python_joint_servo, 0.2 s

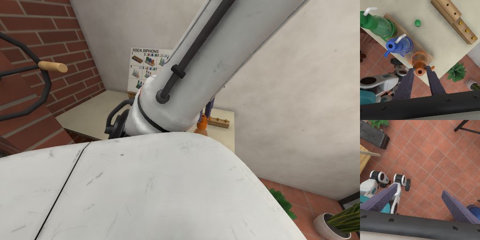R joints 18 109 14 128 -55 102 -138, 264 -352 298, 0 0 -100, 0 -100 0, 128. L joints 146 -12 113 124 41 60 -154, 257 462 235, 0 1 -100, 93 37 0, 36. Torso joints 311. Base. Head 79 38. Camera 86 85 533, 15 77 -62, 98 -19 0
right.servo_j([0.314, 1.899, 0.244, 2.242, -0.958, 1.786, -2.415])
right.gripper.move(0.128)
left.servo_j([2.557, -0.215, 1.965, 2.157, 0.724, 1.051, -2.692])
left.gripper.move(0.036)
torso.move(0.311)
base.move(0.000, 0.000, 0.000)
head.move(1.380, 0.669)

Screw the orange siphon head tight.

left.servo_j([2.498, -0.239, 1.914, 2.154, 0.778, 1.099, -2.485])
